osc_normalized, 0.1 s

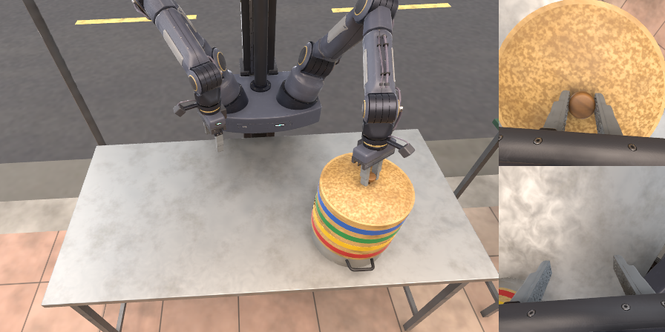R 391 -179 1063, 0 0 -100, -91 -41 0, 80. L 579 260 1058, 17 8 -98, 49 -87 1, 31. Base. Camera 1144 -93 1796, -65 2 -76, 6 100 -2

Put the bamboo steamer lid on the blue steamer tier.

[0.000, 0.000, 0.000, 0.000, 0.000, 0.000, -0.46, 0.000, 0.000, 0.000, 0.000, 0.000, 0.000, -0.27, 0.000, 0.000, 0.000]
